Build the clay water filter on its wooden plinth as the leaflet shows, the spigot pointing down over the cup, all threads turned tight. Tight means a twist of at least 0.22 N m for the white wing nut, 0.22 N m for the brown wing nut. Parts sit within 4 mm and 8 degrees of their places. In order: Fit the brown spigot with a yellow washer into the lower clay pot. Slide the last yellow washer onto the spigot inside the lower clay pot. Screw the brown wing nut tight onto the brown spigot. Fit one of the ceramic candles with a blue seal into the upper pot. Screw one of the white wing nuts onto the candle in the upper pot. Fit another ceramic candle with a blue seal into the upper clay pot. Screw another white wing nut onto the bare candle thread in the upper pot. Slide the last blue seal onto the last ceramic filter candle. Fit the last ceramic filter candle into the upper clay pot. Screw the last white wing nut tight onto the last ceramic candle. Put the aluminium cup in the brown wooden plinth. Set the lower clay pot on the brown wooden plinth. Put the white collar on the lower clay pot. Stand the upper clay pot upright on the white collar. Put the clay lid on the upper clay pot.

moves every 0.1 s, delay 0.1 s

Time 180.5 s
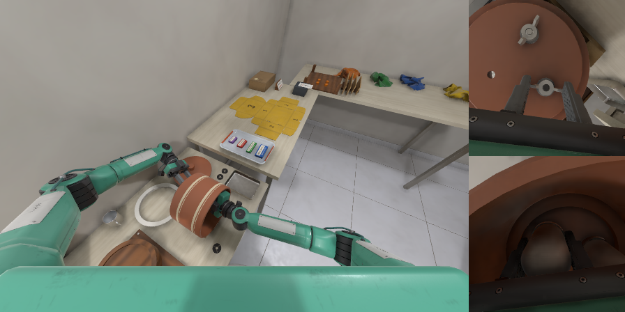C548 R465662341423511564474585454050e594642276 L449661348567535435542555572045e383602304 E500548

L503499498507500497500
L502499499512499494500
L502499499514499492500
L502499499515500491500
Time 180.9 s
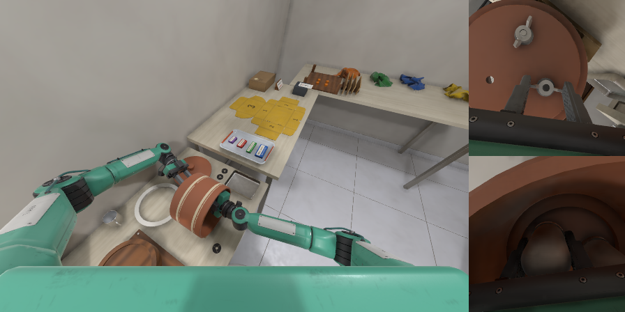C548 R465662341423510564474585454050e594642276 L449661348569538439545543578045e380602303 E500548

L502499499516500491500
L502499499514499492500e490499492
L501499499509499495500
L500499500
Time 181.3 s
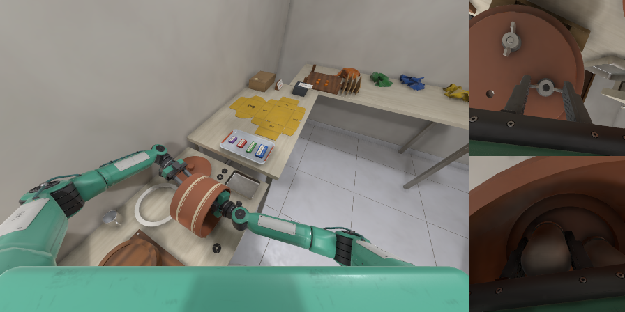C548 R465661342424511564474585454050e594642276 L449661348574541447549521585045e376602298 E500548

L499499500
L498499501
hold
hold
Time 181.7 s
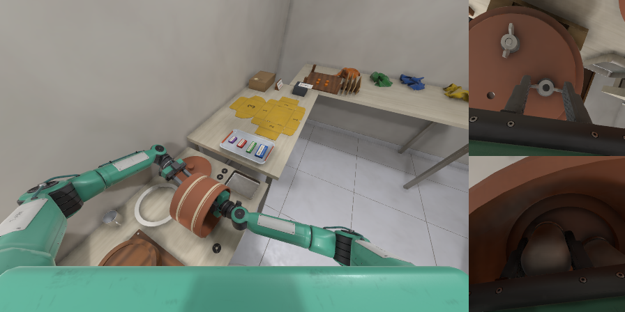C548 R464661342424511564474585454050e594642277 L449661348574541447549519585045e375602298 E500548

hold
L500499499500500500513
L501500498
L501508496
L502516496501499501488
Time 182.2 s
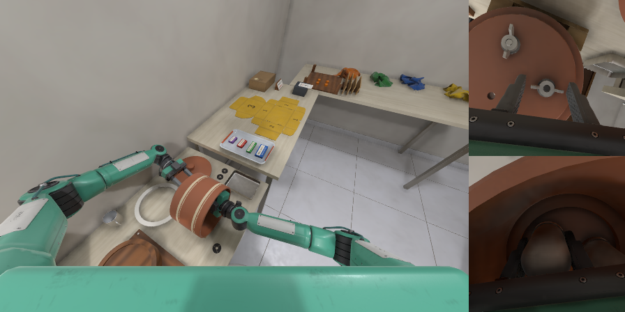C548 R465661342424511564473585454050e593642277 L449661348574541447549519585058e375602298 E500548

L507515504502500500500
L513509512502500498500
L515505516502500498500
L513502515502500499500
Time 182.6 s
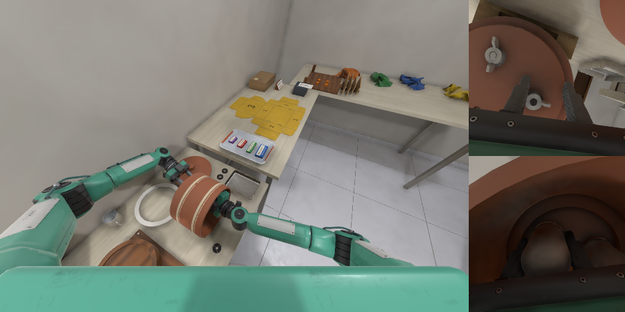C548 R465661342424511564473585454050e593642277 L452667351575541448549517585046e380605300 E500548

L510495513502500500500
L508490511502500500500
L505485508502500499500
L504483504502500499500
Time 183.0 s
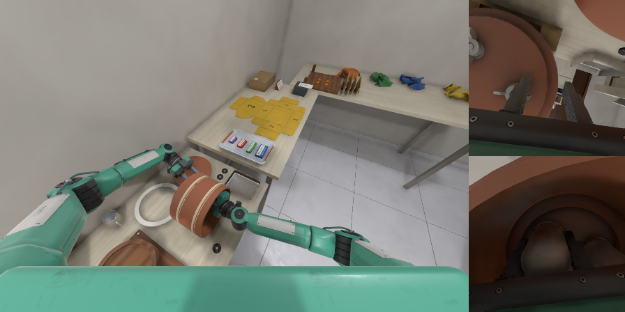C548 R465661342424511564473585454050e593642277 L456665357575542449550514586046e385606304 E500548

L503481502
L503480501502499499500
R501498499500499500500 L500478497
L496484490501500499500e487491495
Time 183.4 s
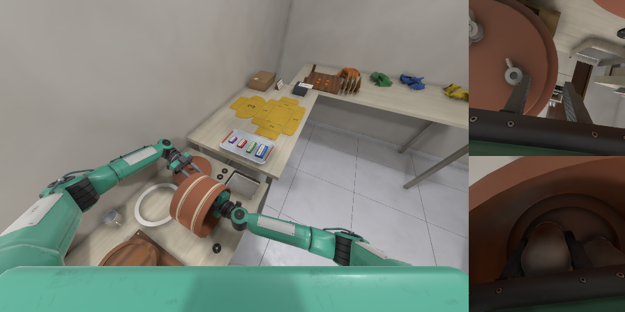C548 R465661342424510565473585455050e593643276 L457658358576542451549510586046e383603303 E500548

L493490486
L492495483501500499500
L492501483
L493507485
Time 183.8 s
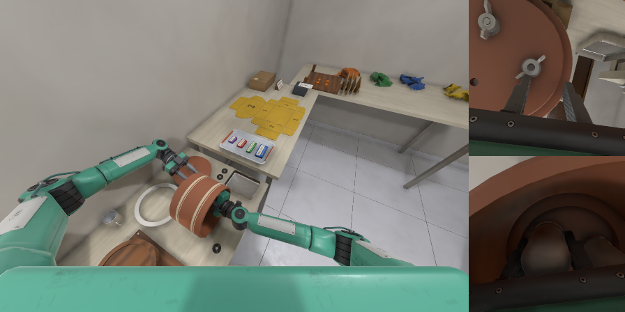C548 R465661342424510564474585454050e594642276 L454655352577542452549508587045e376601299 E500548

L496513490
L499516495
L501516497
L501516498
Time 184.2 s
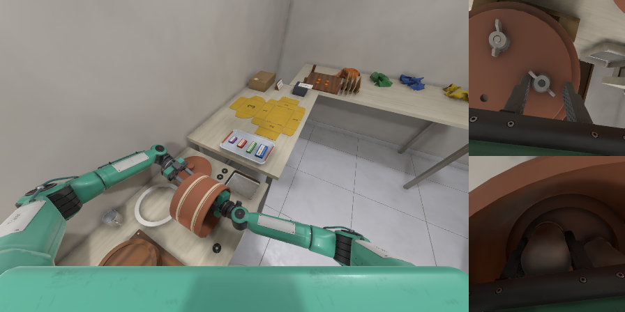C548 R465662342424511564474585454050e594642277 L452660350577541452549509587046e375603297 E500548

L503515502
L506511507
L509507512
L510502514
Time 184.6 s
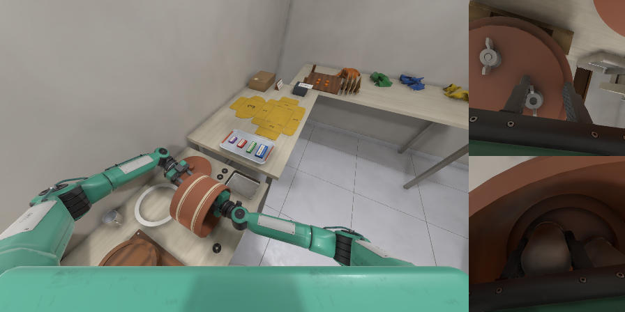C548 R465661342424511564474585454050e594642277 L453666351577541452550509586046e379606298 E500548

L510495514
L509490512
L507486508
L504483504
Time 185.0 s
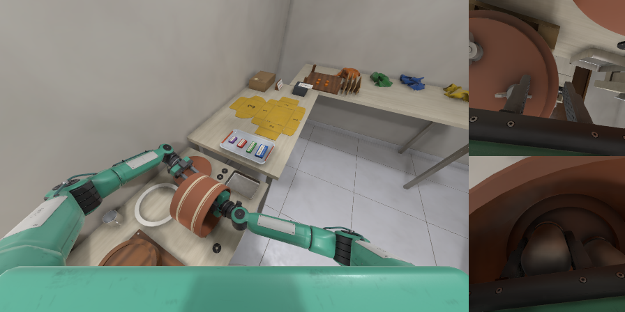C548 R465661342424510564473585455050e594642277 L456665357577542451550509586046e384606303 E500548

L502481501
L502481500e495490503
L500479496
L495483490
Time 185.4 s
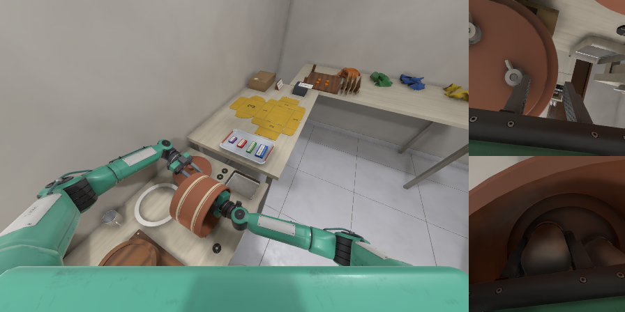C548 R465661342424510564473585455050e593643276 L457658357577542452550508587046e382603303 E500548

L493491486
L492496484
L492502484
L493508485
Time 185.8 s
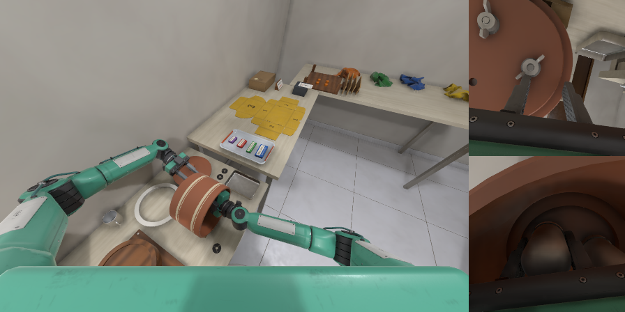C548 R465661342423510564473585454050e594642276 L454655352577542452549508587045e376601299 E500548

L496513489
L498515494
L500517497
L501517499
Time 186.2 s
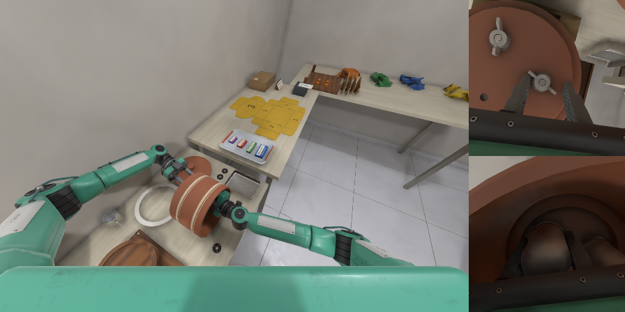C548 R465662342424511564474585454050e594642277 L452659349577541452549509587046e375603297 E500548

L504515502
L507512507
L509507511
L510502514
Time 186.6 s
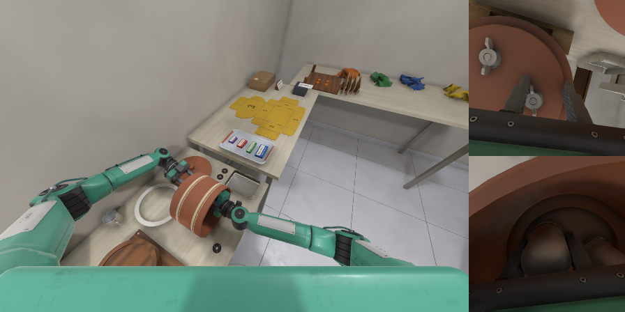C548 R465661342424511564474585454050e594642277 L454667351577541451550509586046e379606298 E500548

L510495514500500501500
L509490513
L507486509
L505483505e500491506
